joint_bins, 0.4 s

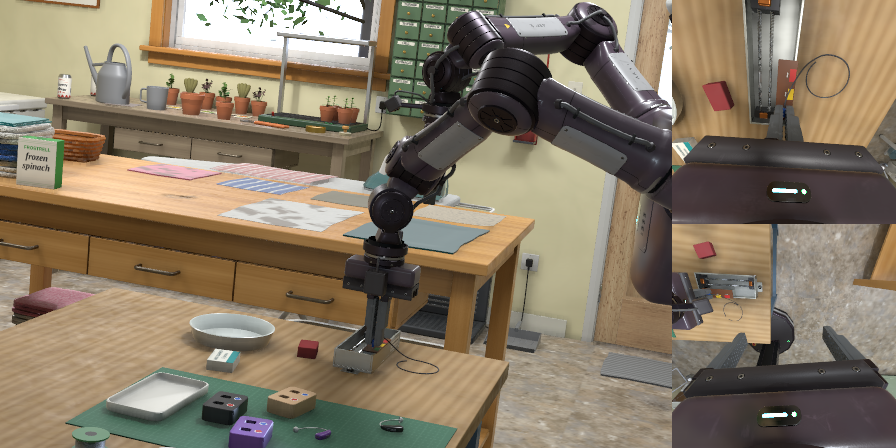R joints -38 147 54 103 -79 40 150, 469 -188 1148, 0 0 -100, 0 -100 0, 110. L joints 113 7 -128 86 -55 24 71, 517 32 941, 1 -1 -100, -99 14 -1, 3. Torso joints 749. Camera 331 1728 1420, 15 -97 -18, -98 -17 10

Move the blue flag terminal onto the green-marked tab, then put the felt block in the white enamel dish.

128 128 128 128 128 128 128 255 121 132 136 126 119 122 122 0 128
